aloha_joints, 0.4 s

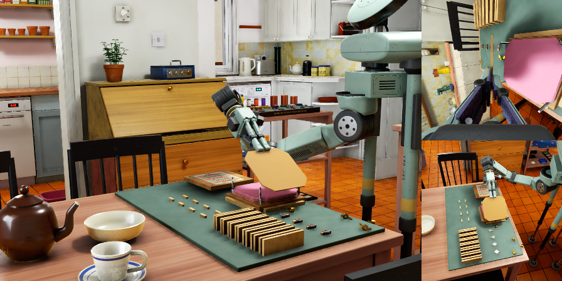R joints 51 63 -52 115 -57 96 -131, 582 133 920, -31 77 -56, 22 -51 -83, 3. Torso joints 545. Base. Camera 946 1600 1199, -14 -98 -16, -99 15 -2
[0.885, 1.092, -0.913, 2.013, -0.993, 1.673, -2.290, 0.02, 0.545, 0.000, 0.000, 0.000]

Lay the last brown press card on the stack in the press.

[0.954, 1.004, -0.893, 1.889, -0.909, 1.758, -2.417, 0.00, 0.544, 0.000, 0.000, 0.000]
